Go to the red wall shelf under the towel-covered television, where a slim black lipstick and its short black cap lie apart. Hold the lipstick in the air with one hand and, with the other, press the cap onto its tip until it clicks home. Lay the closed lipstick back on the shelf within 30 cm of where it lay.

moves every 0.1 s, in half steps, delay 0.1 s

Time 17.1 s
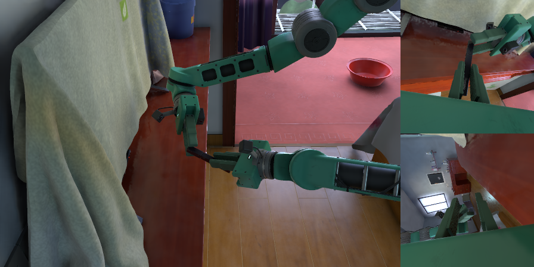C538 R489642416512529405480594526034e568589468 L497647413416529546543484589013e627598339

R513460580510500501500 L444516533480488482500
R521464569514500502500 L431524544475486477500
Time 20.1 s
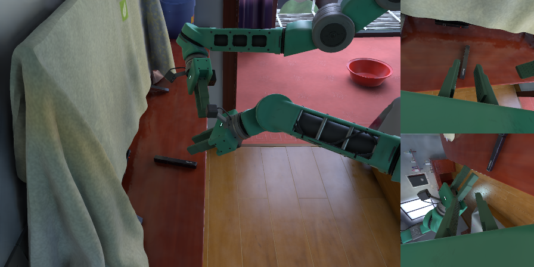C538 R497632437512550414477586546034e580587469 L488643423421556523528499596031e612598347

L513484497
hold
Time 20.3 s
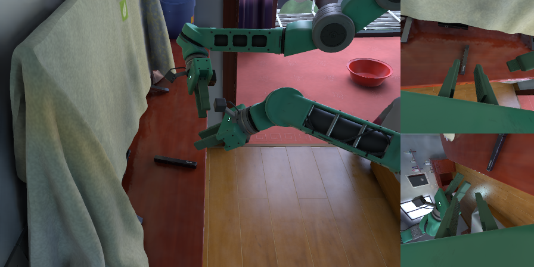C538 R497632437512550414477586546034e580587469 L491640422421556523528499596031e613598346

hold
hold
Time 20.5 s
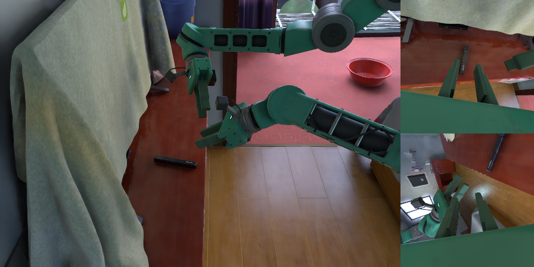C538 R497632437511550414477586546034e580587469 L491640422421556523528499596031e613598346

hold
hold
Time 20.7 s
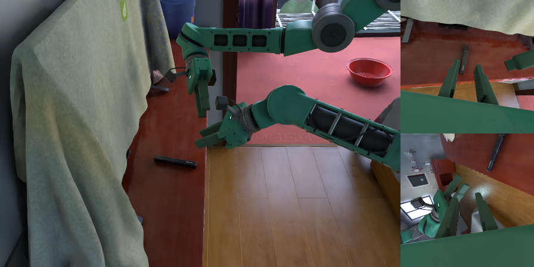C538 R497632437511550414477586546034e581587469 L491640422421556523528499596031e613598346

hold
hold
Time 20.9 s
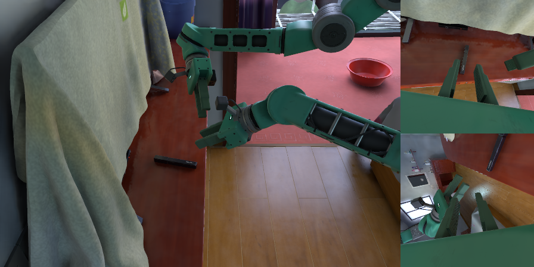C538 R497632437511550414477586546034e581587469 L491640422421556523528499596031e613598346

hold
hold
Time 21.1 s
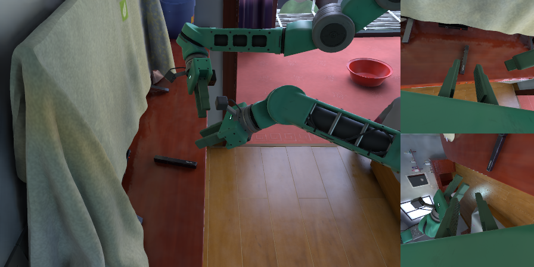C538 R497632437511550414477586546034e581587469 L491640422421556523528499596031e613598346

hold
hold
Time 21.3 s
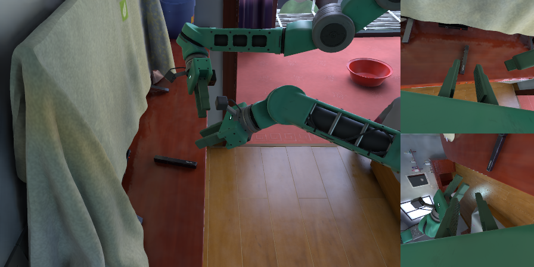C538 R497632437511550414477586546034e581587469 L491640422421556523528499596031e613598346

done
